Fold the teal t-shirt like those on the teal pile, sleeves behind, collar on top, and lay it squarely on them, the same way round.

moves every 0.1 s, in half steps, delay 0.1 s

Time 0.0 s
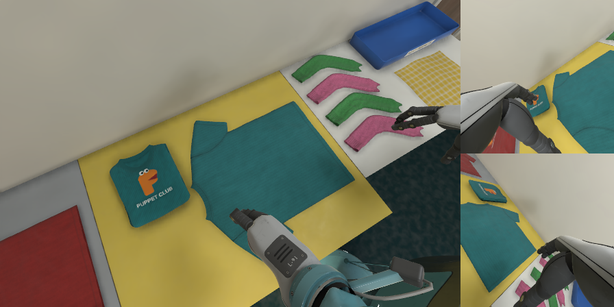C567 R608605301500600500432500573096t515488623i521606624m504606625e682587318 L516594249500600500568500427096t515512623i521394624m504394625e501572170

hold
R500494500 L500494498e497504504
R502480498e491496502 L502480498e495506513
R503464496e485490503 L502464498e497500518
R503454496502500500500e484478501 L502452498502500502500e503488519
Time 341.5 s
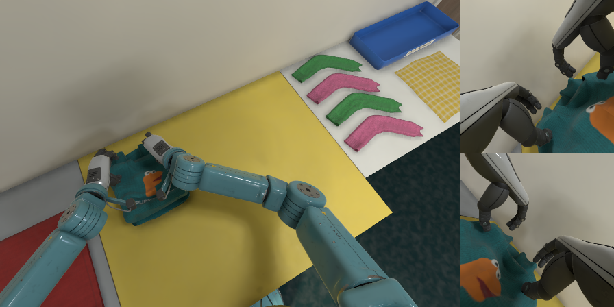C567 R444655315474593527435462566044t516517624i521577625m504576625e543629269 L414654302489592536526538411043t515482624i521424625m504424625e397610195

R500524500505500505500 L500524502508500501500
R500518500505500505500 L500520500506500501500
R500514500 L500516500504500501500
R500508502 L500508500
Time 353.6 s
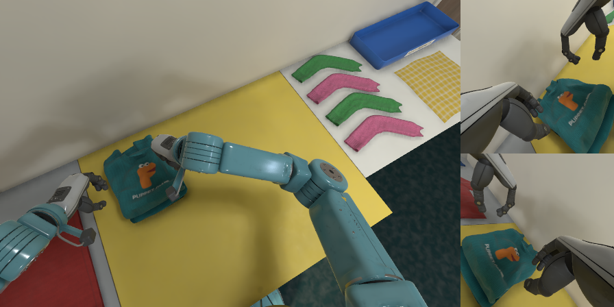C567 R461633299489599498424493564026t515526625i521568625m504566625e552617279 L421633277508599509518507402022t515472625i521435626m504434625e384591185

R493512493500492508500t500505500i500496500m500495500 L516512503506508499500t500494500i500507500m500505500
R493514493503492507500t500505500i500496500m500495500 L516514503506508499500t500494500i500507500m500505500
R494518491503492507500t500505500i500496500m500495500 L516516503507510497500t500494500i500507500m500505500
R494520491500492508500t500505500i500496500m500495500 L516518503509510498500t500494500i500507500m500505500
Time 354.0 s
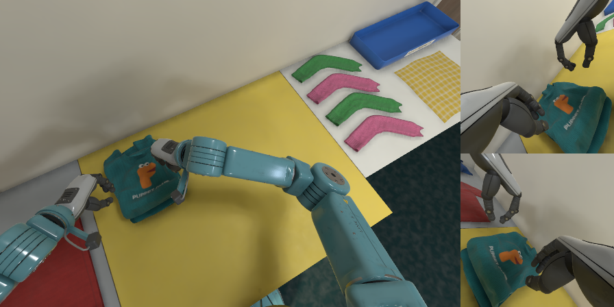C567 R459636297483599498421488560015t515532625i521563625m504560625e554620277 L424635278510599513512512401008t515465625i521444626m504440626e384593184

R494522491500492508500t500505500i500496500m500495500 L515522505509508498500t500494499m500505500
R494522491502492509500t500505500i500496500m500495500 L515524505509508498500t500495499m500505500
R492524488502490509500t500505500i500495500m500495500 L518526503507510495500i500502499
R492524488502490509500t500505500i500495500m500496500 L516524503507510495500t501489496i499508497m500503498
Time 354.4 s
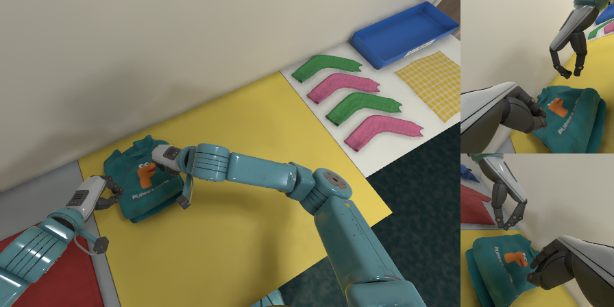C567 R457641295477597498418481554002t515539625i521558625m504553625e557623275 L428640279514597519505518402000t515459625i521448626m504447626e384598183

R492528490500490508500t500505500i500495500 L516526503509510498500t501483494i499511495m500503497
R492528490500492508500i500495500 L516526503509510498500t501493498i499505498m500500499
R492528490500492508500t500504498i500498499m500498499 L516528503509510498500t501497500i499503499m500498501
R492528490501494506500t502517493i499489495m500494497 L516528503507510497500
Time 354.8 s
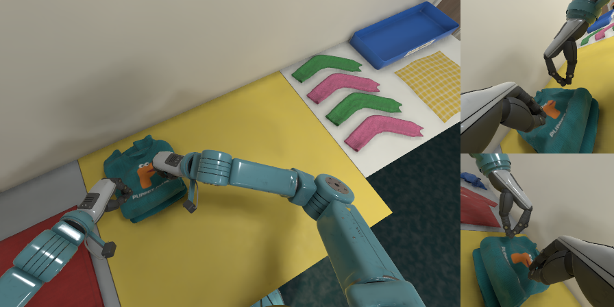C567 R455647293471596497416476548000t515542625i521553626m504551625e559627272 L431646280517596523498524403000t514457624i521448626m504447624e385602182

R490530490501496504500t502523490i499486494m501493496 L516528503504506499500t501497499
R490530488t501513495i499492497m501496498 L516532503502502498500
R492530490t501504499i500497499m500499500 L514532503
R495530493t500501499i500499499m499500500 L510534500t501497499e507514503
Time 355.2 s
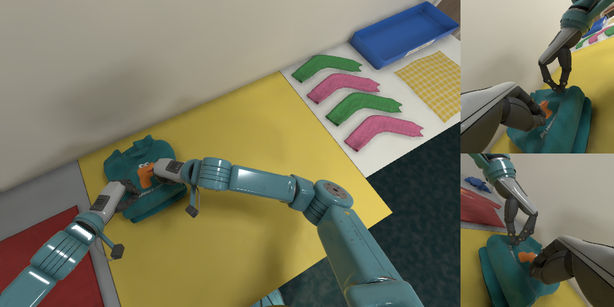C567 R453653291469595497415474546000t515545624i521553625m504549625e559630270 L435653280519595525495526404000t514457624i521448626m504447625e387607182

R499528494t500501499 L507530497i500503499
R501526494t500502499m500499500 L505528495
R503522493t502517493i499489495m501494497 L503524494t502483492i499514494m500505497
R503520494t504531484i498480490m501489494 L503520494t505469483i497524488m501510495
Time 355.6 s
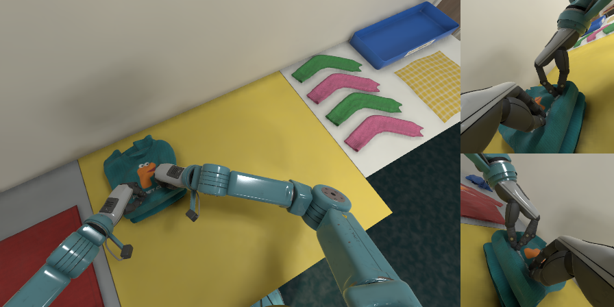C567 R453658289469595497415474547000t515544624i522554625m504549625e559632268 L436658280519595525495526404000t514457624i522448626m504447625e388609182

R503514496t506538477i497474486m501487492 L503516494t507462477i496529484m501512493
R503512496 L503512496t507465479i495527485
Rt505535478 L500508498t507467479
hold
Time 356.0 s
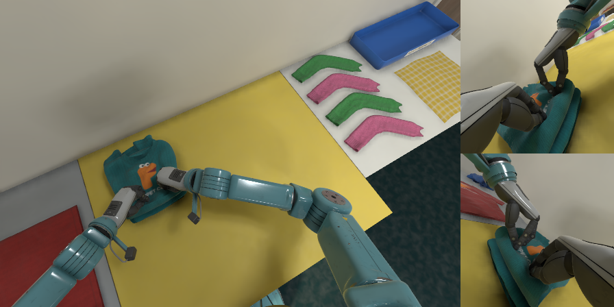C567 R454661288469595497415474547000t515548622i521553625m505547624e560633267 L436661279519595525495526404000t513452622i522453625m507447625e389611181

R500500500 Lt507467479i496525485
hold
R502494500 L498494498
R504488501 L498486498
R504480503 L498478498
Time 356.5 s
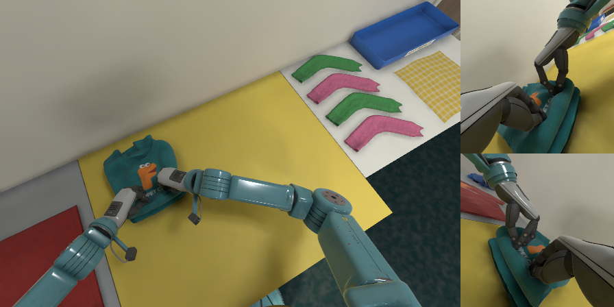C567 R454661288469595497415474547000t515548622i521553625m505547624e560632267 L436661278519595525496526404000t513452622i521454624m507447625e388610181

R504474501e504486513 L496474497
R504470501 L494472497
R506470503m500488493 L494470497
R506470503 L496470497
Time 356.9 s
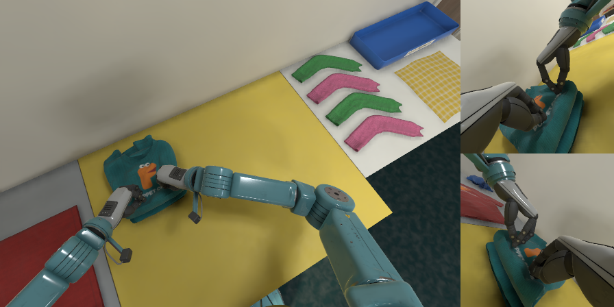C567 R455655289469595497415474547000t515548622i521553625m505547624e561630269 L435655278519595525495526404000t513452622i521454624m507447625e387607181

R506472501 L496472497i497522486
R504478501m500490493 L498478498
R502484502t506533479 L496484497
R502490502t505531480i498477487m500491494 L498490500t507474484i498518490m497510495
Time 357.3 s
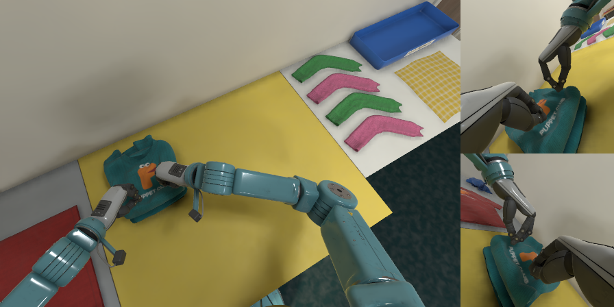C567 R456649289469595497415474546000t515549622i521553625m506548624e561628271 L435649277519595525495526404000t513451622i521453624m507446625e385605180

Rt503524486i499481491m499493496 Lt506481489i499513494m497507497
Rt502516491i499487494m498496498 L500500500t505489493i501508497m498504498
Rt501509495i501491497m498499500 Lt504497497i503504499m499501500
Rt501501498i503496499m499502501 Lt504504500i503498501m499498501
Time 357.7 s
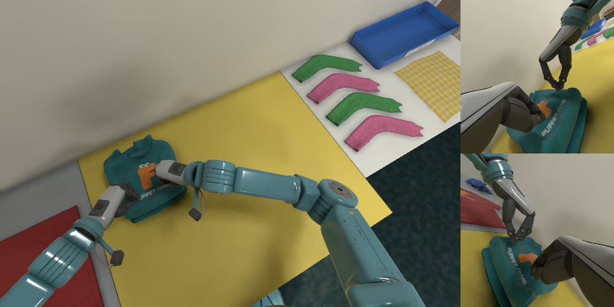C567 R456649289469595497415474547000t514548622i521554625m503548624e561628271 L434649277519595525495526404000t513451621i523453625m503446625e385605180

Rt500495500i501501501m499503502 Lt501505501i500496501
Rt499491502i501505502m499507503 Lt501509502i500493502m499494502
R502498498t498473504i501522503m498524505 L498498498t501525505i503478504m500478504
R506496499t499454503i501536502m498543503 L495494495500500502500t501543503i503455503m500463502
